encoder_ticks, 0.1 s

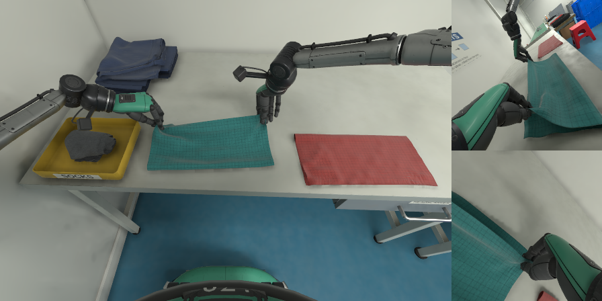R joints 103 26 -123 78 88 -50 50, 573 -117 844, -32 -3 -95, 94 9 -32, 0, tips 16 44 124, 23 52 126, 3 46 125, -12 47 122, -28 49 109. L joints 53 51 -56 74 119 -58 -76, 547 208 844, 8 -29 -95, -28 91 -31, 0, tips 14 -50 124, 22 -55 127, 2 -47 126, -12 -47 121, -27 -49 110. Torso joints 266. Base. Head 0 49. Camera 121 0 1310, 58 0 -81, 0 -100 0
3220,2347,653,2933,3048,1478,2614,0,16,44,124,23,52,126,3,46,125,-12,47,122,-28,49,109,2648,2627,1409,2888,3406,1392,1178,0,14,-50,124,22,-55,127,2,-47,126,-12,-47,121,-27,-49,110,266,0,0,2048,2047,2602

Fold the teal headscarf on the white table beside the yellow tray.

3191,2324,661,2878,3056,1486,2588,0,19,74,108,19,31,117,5,38,121,-12,47,122,-28,50,109,2666,2593,1398,2839,3382,1387,1175,0,20,-80,108,19,-31,117,5,-38,120,-12,-47,121,-27,-49,110,266,0,0,2048,2047,2601
